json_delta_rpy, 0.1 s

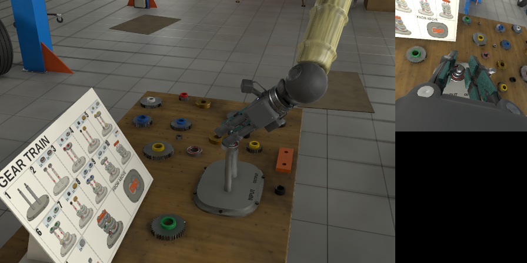R 773 -49 189, 64 -34 -69, -48 -88 -1, 27. Base. Camera 885 859 688, -3 -88 -48, -100 3 1

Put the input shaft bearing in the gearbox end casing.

{"arm": {"position": {"x": 0.0, "y": 0.4, "z": -13.1}, "rotation": {"roll": 0.0, "pitch": 0.2, "yaw": -0.1}}}
